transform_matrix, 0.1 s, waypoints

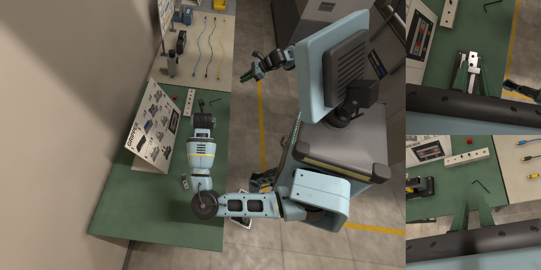R 411 -329 236, 63 23 -74, 34 -94 -1, 18. L 487 11 191, 18 -54 -82, -95 -32 1, 20. Base. Camera 290 547 984, 18 -50 -85, -90 -43 6
right matrix: 0.700 0.344 0.626 0.411 0.252 -0.939 0.234 -0.329 0.668 -0.006 -0.744 0.236; gripper: 0.018
left matrix: 0.267 -0.947 0.181 0.487 -0.774 -0.322 -0.545 0.011 0.574 0.006 -0.819 0.191; gripper: 0.020
base: 0.000 0.000 0.000

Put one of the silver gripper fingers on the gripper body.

right matrix: 0.697 0.351 0.626 0.411 0.257 -0.937 0.238 -0.328 0.670 -0.005 -0.743 0.237
left matrix: 0.269 -0.945 0.187 0.488 -0.769 -0.327 -0.549 0.011 0.580 0.004 -0.815 0.185; gripper: 0.000
